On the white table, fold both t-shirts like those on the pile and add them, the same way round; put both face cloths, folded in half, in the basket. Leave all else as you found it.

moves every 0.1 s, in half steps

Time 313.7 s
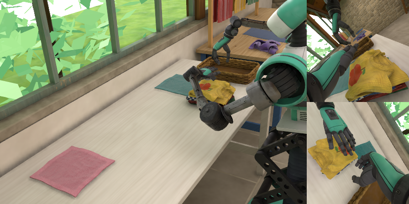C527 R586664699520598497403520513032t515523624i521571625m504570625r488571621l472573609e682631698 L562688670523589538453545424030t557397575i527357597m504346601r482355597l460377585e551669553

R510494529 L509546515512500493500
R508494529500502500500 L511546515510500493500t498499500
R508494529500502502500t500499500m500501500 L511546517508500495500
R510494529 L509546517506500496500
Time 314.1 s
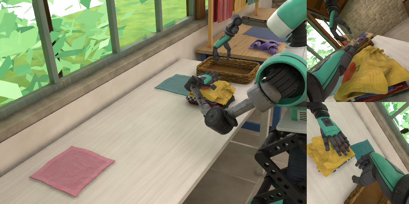C527 R588663705519598497403519514033t515523624i521571625m504571625r488571621l472573609e684630698 L565698673527585544455552427030t556396574i527357597m504346601r482355597l460377585e556674554

R510494529502502502500 L509546515t501500500
R510494529 L509548515502500500500
R510494529r500501500 L505548510t499500500
R510494529 L502548504t497499500
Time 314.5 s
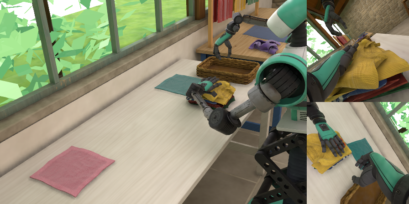C527 R590662711518598498403518515033t515523624i521571625m504571625r488572621l472573609e685630698 L566708675528585545455553428030t557397574i527357597m504346601r482355597l460377585e561678557

R508494525500502502500 L500542500
R507496518 L500534500t499499500
R503498512 L500520500t501500500
hold
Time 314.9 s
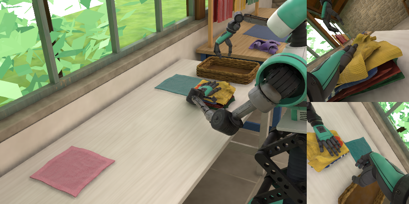C527 R591661715517598497403517516033t515523624i521571625m504571625r488572621l472573609e686630698 L566714675528585545455553428029t555396574i527357597m504346601r482355597l460377585e563679559

Lt499500500
R500498498 L500500500t500501500
Lt501501500
hold
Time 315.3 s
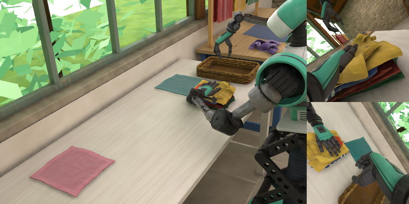C527 R591661715517598497403517516033t515523624i521571625m504571625r488572621l472573609e686630698 L566714675528585545455553428030t555396574i527357597m504346601r482355597l460377585e563679559

Lt502500500
hold
R500500500 L500502500
L500508500
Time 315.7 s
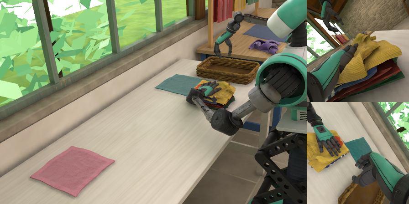C527 R591661715517598497403517516033t515523624i521571625m504571625r488572621l472573609e686630698 L566714675528585545455553428030t557396574i527357597m504346601r482355597l460377585e563679559

L500514500
L500516500
L500516500
hold
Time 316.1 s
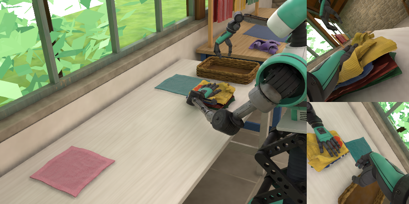C527 R591661715517598497403517516033t515523624i521571625m504571625r488572621l472573609e686630698 L566717675528585545455553428030t556396574i527357597m504346601r482355597l460377585e564680559

hold
Lm500499498
hold
Lm500499497
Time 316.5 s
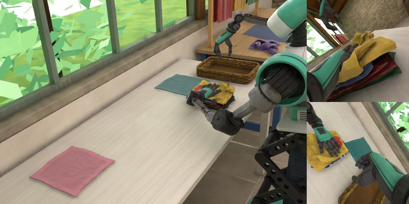C527 R591661715517598497403517516033t515523624i521571625m504571625r488572621l472573609e686630698 L566717675528585545455553428029t556396574i527357597m504347602r482355597l460377585e565680559

Lm500498497
L498496498t500501501m500498496
L498482498m500498496
L500464498m500498495e483490491
L500448498m500498496e477486489
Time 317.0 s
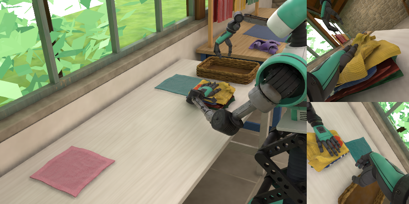C527 R591661715517598497403517516033t515523624i521571625m504571625r488572621l472573609e686630698 L566714675528585545455553428030t556397575i527357597m504346602r482355597l460377585e563679558

L500436498498498500500m500499498e475482488
L498432496494496502500t499499499m500501502
L494430494492494505500
L491434491488492507500
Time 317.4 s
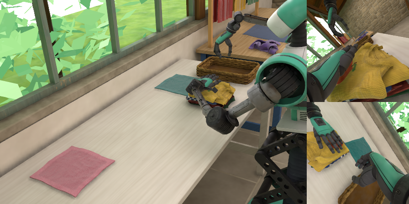C527 R591661715517598497403517516033t515523624i521571625m504571625r488572621l472573609e686630698 L565701674525587543457549425029t555396574i527357597m504346601r482355597l460377585e557675556

L487434489488490507500
L481434487488490507500
L481440485488492505500
L483452487490494503500
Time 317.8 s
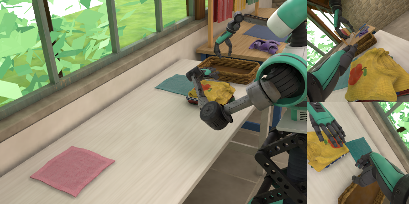C527 R591661715517598497403517516033t515523624i521571625m504571625r488572621l472573609e686630698 L561688672518591536460540418029t555396574i527357597m504347602r482355597l460377585e551668554

L489470491494496504500
L494486496
hold
L500500500
hold
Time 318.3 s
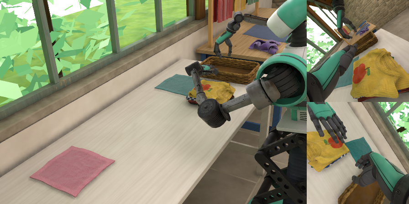C527 R591661715517598497403517516033t515523624i521571625m504571625r488572621l472573609e686630698 L560684671516593534460537416029t555396574i527357597m504347602r482355597l460377585e549665554

Lt502501501i500501501
Lt516514508i499507508m500504504r500501502
Lt523541526i497516516m500514512r502509509l501502503
Lt506570541i495530523m500527518r503517515l504507509
Lt466588543i496530519m500537517r504525517l509513514
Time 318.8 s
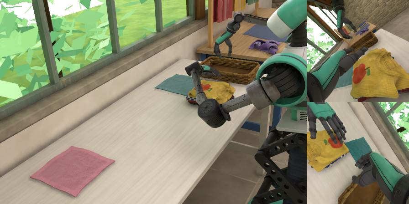C527 R591661715517598497403517516033t515523624i521571625m504571625r488572621l472573609e686630698 L560684671516593534460538416043t576420590i525368609m504356611r483361603l461378586e549665554

Lt445576525m500526510r503523514l510515513
Lt451546507i499509504m500517505r502516508
Lt474523497m500509501r501512505l503505504
Lt490509497l501503502
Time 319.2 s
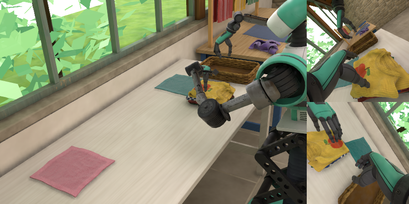C527 R591661715517598497403517516033t515523624i521571625m504571625r488572621l472573609e686630698 L560684671516593534460538416096t520508624i521394624m504391625r487389620l471394601e549665554

Lt495504499
R500498498 L500500498 B500499500
R498498496 L498500496
R496500494 L496500494 B501497500
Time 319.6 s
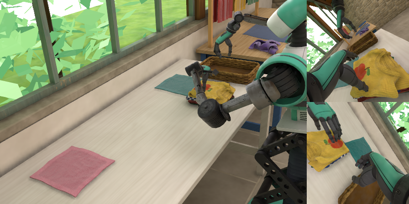C527 R591661715517598497403517516033t515523624i521571625m504571625r488572621l472573609e686630698 L560684671516593534460538416096t515512623i521394624m504394625r487393622l471396602e549665554

R497500492 L497498492 B501496499
R495500490 L497498490 B501495499
R495500490 L497500490 B501495499
R493498486 L495500486 B501493499
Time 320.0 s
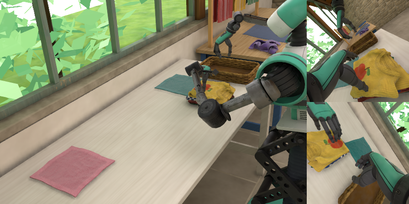C527 R591661715517598497403517516033t515523624i521571625m504571625r488572621l472573609e687630700 L560684671516593534460538416096t515512623i521394624m504394625r487393622l472396602e549666554

R493498484 L491500483500498500500 B501492499
R493500484500498500500 L491498483 B501491499
R493500484 L493498482e493496482 B502491499
R489500479 L491500479e491496479 B502490499
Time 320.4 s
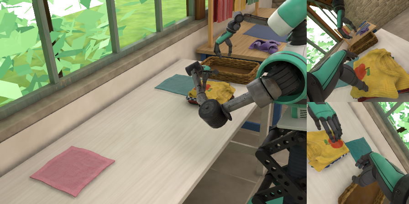C527 R591661715517598497403517515033t515523624i521571625m504571625r488572621l472573609e687630703 L560684671515593534461538416096t515512623i521394624m504394625r487393622l472396602e550666554

R487500477e494496502 L489500477 B502489499
R488500475 L488500475 B502488498
R488498475 L488498473 B503488498
R488500473 L490500473 B503487498
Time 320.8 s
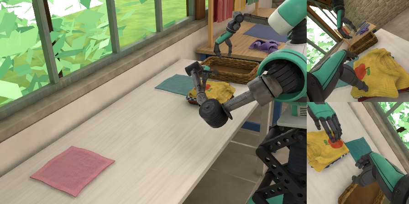C527 R591661715517598497403517516033t515523624i521571625m504571625r488572621l472573609e688630708 L560684670515593534460538416096t515512623i521394624m504394625r487393622l472396602e550666554

R486500473500498500500 L488500471498498500500 B503486498
R484500471 L486500469 B502485498
R486500469 L486500469 B503485498
R486498469 L486500467 B503484498
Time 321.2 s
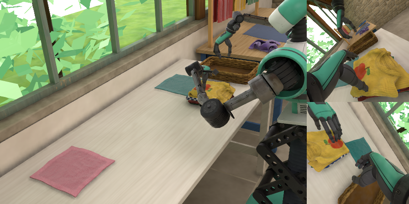C527 R591662715517598498403517515033t515523624i521571625m504571625r488572621l472573609e688630713 L559684670515593534461537416096t515512623i521394624m504394625r487393622l472396602e552666554

R484498467 L486498467 B503484498
R480500467 L484500467500498498500 B503483498
R482500467500498500500 L484500465 B503483498
R482498465 L484500463 B503482497
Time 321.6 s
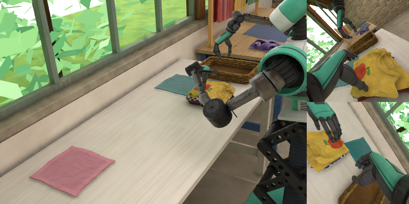C527 R591661715517598498403517515033t515523624i521571625m504571625r488572621l472573609e687631720 L559684670516593534461538416096t515512623i521394624m504394625r487393622l472396602e554666555

R484500465 L484500463 B503483497
R482500463 L484500463 B503482498
R482500465 L484500463 B504482498
R480498463500498500500 L482500463500498500500 B504482498
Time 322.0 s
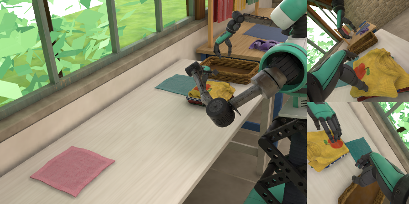C527 R591661714517598497403518516033t515523624i521571625m504571625r488572621l472573609e686632727 L560684670516593534461538416096t515512623i521394624m504394625r487393622l472396602e558665555

R482500465 L482500465 B504482497
R480500463e476496501 L482500463 B503482498
R482498463 L484498463 B503482497
R482498465500498500500 L484500463 B503482498
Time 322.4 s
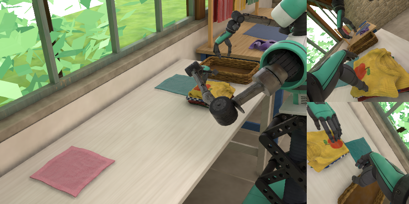C527 R590661715517598498403518516033t515523624i521571625m504571625r488572621l472573609e685631734 L559684670516593534461538416096t515512623i521394624m504394625r487393622l472396602e561664556

R482500465 L484500463500498500500 B503482497
R482500467 L484500465 B503482498
R482500465 L484500465 B503483497
R484498465 L484500465e502486470 B503483498
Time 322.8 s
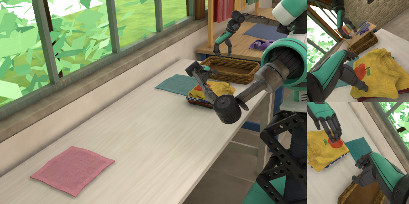C527 R591662715518598497403518515033t515523624i521571625m504571625r488572621l472573609e683632740 L560684671516593534461538416096t515512623i521394624m504394625r487393622l472396602e565663557

R484498467500498502500 L486500465 B503484498
R484498467 L486498467 B503484498
R484500469 L486498469 B503484498
R484500469 L486500469498498500500 B503485498
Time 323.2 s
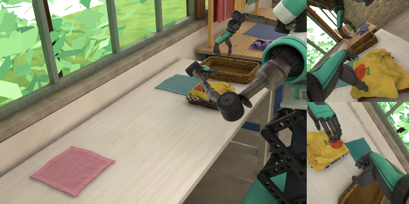C527 R591661715517599497403517515033t515523624i521571625m504571625r488572621l472573609e682633745 L560684670516593534461538416096t515512623i521394624m504394625r487393622l472396602e568661558

R486500471 L486500471 B503486498
R486498473 L488500471 B503486498
R486498473500498500500 L488500471 B502487498
R490500475 L490500475 B502488498
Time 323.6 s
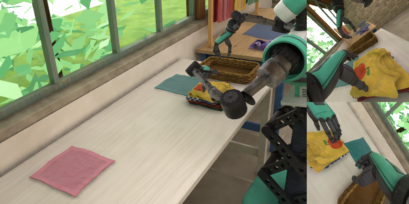C527 R590661715517599497403517515033t515523624i521571625m504571625r488572621l472573609e680633750 L560684670516593534461537416096t515512623i521394624m504394625r487393622l472396602e571659559

R489500477 L489500477 B502489498
R489498477 L491500477 B502489499
R489500481 L489500479500498500500 B502490499
R491500481e486492497 L491500481 B502491499
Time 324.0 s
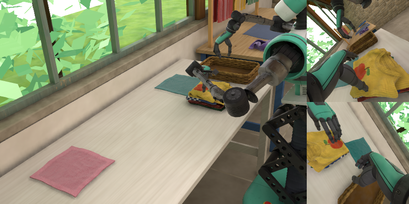C527 R591661715517599497403517515033t515523624i521571625m504571625r488572621l472573609e678633753 L560684670516593534461537416096t515512623i521394624m504394625r487393622l472396602e574657560

R493500484 L493498484 B502492499
R493498486 L493498486 B501492499
R493498488 L495500488 B501493499
R495498490500498500500 L497500490 B501495499
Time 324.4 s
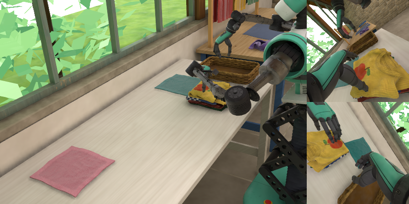C527 R591661715517599497403517516033t515523624i521571625m504571625r488572621l472573609e677632755 L560684671516593534461537416096t515512623i521394624m504394625r487393622l472396602e576656561

R497500490 L497500490 B501496500
R497500492 L497500492 B501497500
R498500494 L498500494 B500497500
L500498498
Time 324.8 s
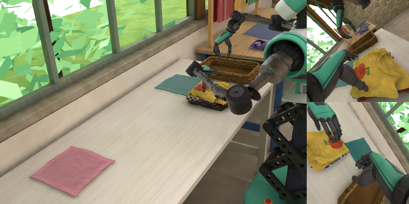C527 R591661715517598497403517515033t515523624i521571625m504571625r488572621l472573609e677632756 L560684671516593534461537416096t515512623i521394624m504394625r487393622l472396602e577656561

hold
hold
R498500498
hold
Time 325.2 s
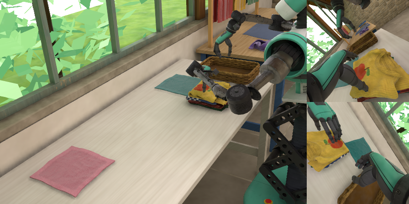C527 R591661715517599497403517515033t515523624i521571625m504571625r488572621l472573609e677632756 L560684671516593534461537416096t515512623i521394624m504394625r487393622l472396602e577656561

hold
hold
R495500512500504502500l500501500 L494490508498492500500t500498501i500502501m500502501r500503500l501501501
R488500525500506502500t500499500i500501500m500501500 L485482515494484500500t500495501m500504500
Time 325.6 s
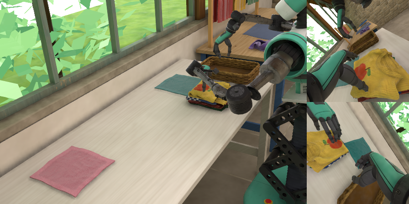C527 R590661716516599497403517516033t515523624i521571625m504571625r488572621l473574609e677632756 L559683671515593533464536414096t515511623i521395625m504395625r487394622l472396603e577655562

R481502541498510504500 L476472525490476499500t500496501i500504501m500505500r500505500l500503502
R477504549498512504500i500501500m500501500r500501500l500501500 L472468530486472499500t500496501i500504501m500501500r500507500l500504502
R473508552498514506500 L468466534486468499500t500487503i500509502m500503501r500507500l500505503
R471508550498514506500t501499500i500501500m500501500r500501500l500501500 L468468534486466499500t500496500i500505500m500506500r500503500l500502501
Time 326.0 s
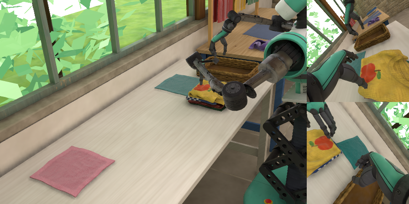C527 R585663726513599494404514524035t514522624i521572625m504572625r488573621l473575609e678633756 L553677678509596527483528406085t515502626i521403626m504399626r487402622l472401605e573653566

R471508548498516506500 L468476536488466499500m500505500r500505500l500504502
R469508546500514506500t500498500i500501500r500501500l500501500 L466482536488466499500t500500499i500503499m500505500r500505500
R467510544500514506500 L466490538490466497500t500495499m500505500r500505500l500506503
R465512544500514506500 L466496538492466496500t500493499i500504500r500505500l500503501
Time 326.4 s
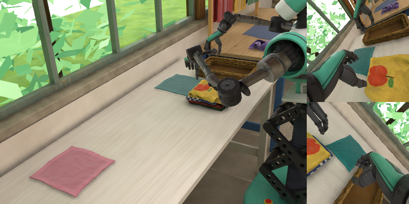C527 R578665735509599492407511534038t515520624i521573625m504573625r488574621l473576609e677634756 L546674685505598520506520402076t515499625i521407626m505407625r487408622l472406608e569652574

R465514542498514506500 L465498540492466496500t500497500i500504500m499505500r500505500l500504501
R465514540498514506500i500501500m500501500l500501500e488500495 L463500540492466496500t500497500i500504500m499505500r500505500l501505501
R463516540500514508500 L463500540494466494500t500497500i500504500m500505500r500505500l500505501
R463518542500514508500r500501500 L463502540494466494500t500495500i500504500m500505500r500505500l500506501
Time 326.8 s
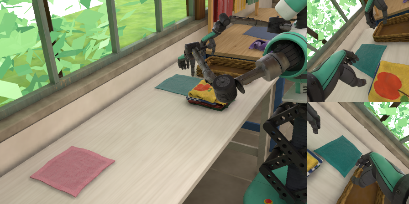C527 R571668744504599490410508543039t515520624i521574625m504574625r488574621l473576609e674635755 L538674693506598517530514406066t515494625i521412626m504413625r487414622l472412609e567653584

R464522538498512506500 L465502542494466494500t500497500i500504500m500505500r500505500
R462522538498514506500 L463502544494466496500t500497500i500504500m500505500r500505500l500505500
R460522534500514508500 L463504544494464496500t500497500i500504500m500505500r500504500
R458524529500514508500t500499500 L463504546494464494500t500495500i500505500m500505500r500504500l500504500
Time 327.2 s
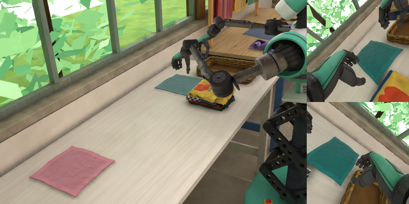C527 R563672751498599488414505551039t515520624i521574625m504574625r488575621l473576609e670637752 L531675702506599513553508416057t515490625i521417625m504419625r487420622l472418609e565652595

R458524523500512506500 L463508548494466494500t500497500i500505500m500505500
R457526521500510506500 L459512550494466494500t500497500i500505500m500505500r500504500l500504500
R457528519502510506500 L459520552496466494500t500496500i500505500
R457530517502510506500 L461524552496466496500t500496500i500505500m500503500r500503500
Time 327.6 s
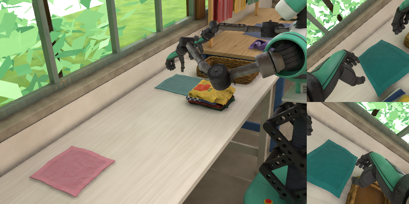C527 R553678756494599488418502557040t515519624i521574625m504574625r488575621l473576609e663639748 L523678712508599511572502430046t515486625i521424626m504424625r487424622l472422609e565650610

R465526512502508504500 L467524542496472496500t500496500i500503500
R477518509502506502500 L478516531498480498500t500498500
R490506503502504502500 L489508515t500494499i500504499m500502499
R496500500 Lt500498500i500501500m500501500
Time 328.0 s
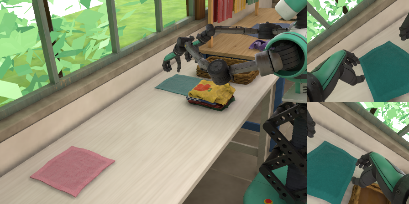C527 R549681758492599489420500560040t515519624i521574625m504574625r488575621l473576609e658640745 L519681718509599511580500440038t515481624i521428625m504427625r488425622l472422609e567649620

Li500499500m500499500
L500500500500500500500
L500500500m500499500
hold
R500502500 L502502500
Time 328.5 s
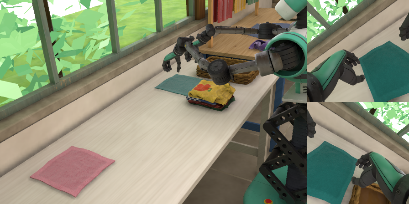C527 R549682758492599489420500560040t515519624i521574625m504574625r488575621l473576609e658640745 L519681718508599511580500440040t515481625i521426625m504425625r488425622l472422609e568649620

R498512500 L500514502e498500496
R494528502500500502500e496506498 L498530504502500502500e500506498
R490546501502498504500 L494548508504498502500
R486556501504498504500 L496562508504498504500
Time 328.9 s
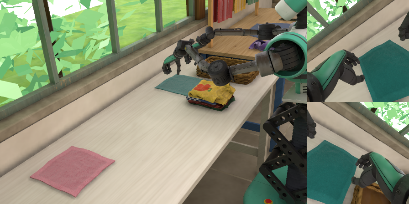C527 R548686758490599489420498560040t515519624i521574625m504574625r488575621l473576609e658642745 L518687718507599512580501440040t515481625i521426625m504425625r488425622l472422609e568650620

R488566499504498504500 L498570508
R490566499 L500570508502498504500
R494566498502500504500 L500568506504498504500
R496562498 L502566506
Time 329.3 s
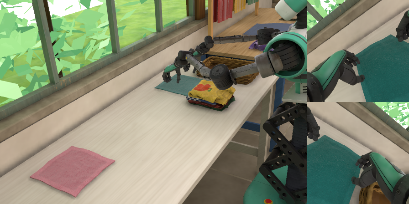C527 R545700758488599491420496559040t515519624i521574625m504574625r488575621l473576609e656648741 L518701720505599514580504441040t515481625i521426625m504425625r488425622l472422609e571656621

R498550496502498502500 L502554504
R500534498 L502538502
R500518498 L500518500
hold
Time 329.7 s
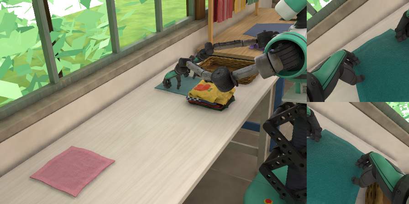C527 R545708757487599492419495559040t515519624i521574625m504574625r488575621l473576609e656651740 L518710721504599514580505441040t515481625i521426625m504425625r488425622l472422609e573659622

L502498500
R502500500
hold
R500506502 L500506500
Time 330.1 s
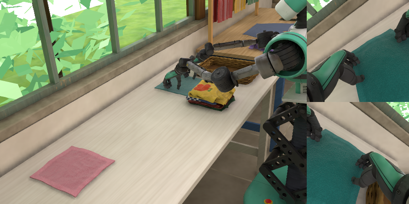C527 R545708757487599492419494559040t515519624i521574625m504574625r488575621l473576609e656651739 L518710721504599514580505441040t515481625i521426625m504425625r488425622l472422609e573659622

R498510502 L500512500
R498510500
hold
hold
Rm500501500
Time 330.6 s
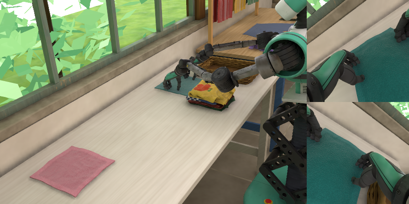C527 R545710758487599492419495559040t515519624i521574625m504574625r488575621l473576609e655652739 L518712721504599514580505441040t515481625i521426625m504425625r488425622l472422609e573659623

L500500500
L500502500
R500502500t501500501 L500504500
R500504500
hold
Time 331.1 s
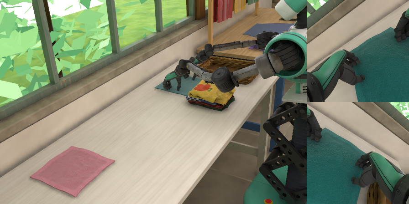C527 R545710758487599492419494559040t515519625i521574625m504574625r488575621l473576609e655652739 L518712721504599514580505441040t515481625i521426625m504425625r488425622l472422609e573660623

hold
L500502500t500499499
L500504500
Rm501500501
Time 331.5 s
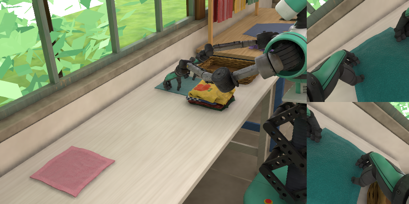C527 R545710758487599492419495559040t515519625i521574625m504574625r488575621l473576609e655652739 L518712721504599514580505441040t515481624i521426625m504425625r488425622l472422609e573660623

hold
Rt501500500
hold
Rm500501500 Lt500500501
hold
L500504500
Rt501500499m499501500 Lt499500500
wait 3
R498504502
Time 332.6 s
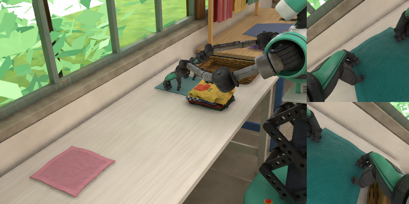C527 R545710758487599492419494559040t515519624i521574625m504574625r488575621l473576609e655652738 L518712721504599514580505441040t515480624i521426625m504425625r488425622l472422609e573660623

Rt500500501
R500504500 L498504500
Rm500501500 Lt500501500
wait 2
Rt500502500i500499500r500496500l500496500 Lt500498500i500501500r500505500l500505500
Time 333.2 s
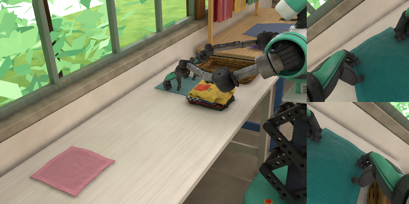C527 R545710758487599492419494559040t515520625i521574625m504575625r488575621l473576609e655652738 L518712721504599514580505441040t515481624i521426625m504425625r488425622l472422609e573660623

Rt500508499i500496500m500498500r500494500l500494500 L500502500t500491499i500505500m500502500r500506500l500506500
Rt501517496i499491498m500496499 Lt501481496i500510498m500505499
Rt502525493i499487497m500493498r500497500 Lt502472492i500515497m500508498r500503500l500503500
R500502502t501519495m500493499r500497500l500497500 Lt502479493m500508498r500503500l500504500
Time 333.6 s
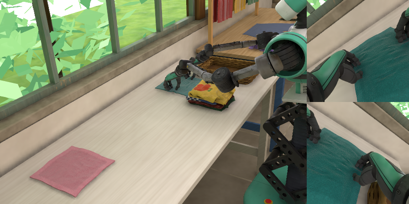C527 R545711758487599492419494559018t516535621i520565624m504571624r488569621l473571609e655652738 L518713721504599514580505441016t516463621i521435624m504430624r488431622l472429609e573660623

R500500500t500507499r500496500l500497500 Lt500493498i500505499m500506499r500504500l500505500
Rt499498501i500499500m500496500r500495500l500495500 Lt499504503i500500501r500505500l501506500
Rt499495502i500500501m500497500r500495500l500496500 Lt499508504i500498501m500501501r500505500
Rl500496500 Li500499501m500501501r500504500l500504500
